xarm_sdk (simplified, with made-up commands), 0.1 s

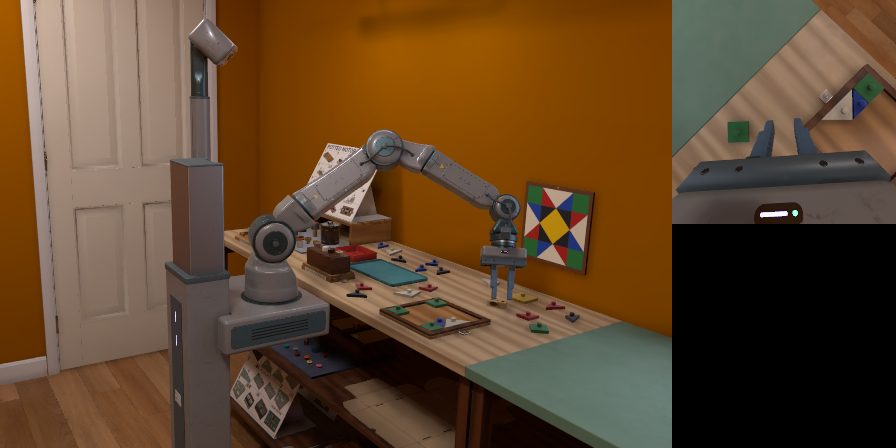R 512 -403 92, -26 -30 -92, -77 64 1, 28. Base. Camera -696 -1499 604, 53 82 -21, 85 -53 2
arm.set_servo_cartesian([512.2, -402.9, 92.4, 179.5, -23.1, -129.6])
arm.set_gripper_position(213)
base.move(0.0, 0.0, 0.0)

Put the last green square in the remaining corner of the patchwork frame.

arm.set_servo_cartesian([558.6, -427.9, 85.2, 179.5, -23.1, -120.1])
base.move(0.2, 0.0, 0.0)
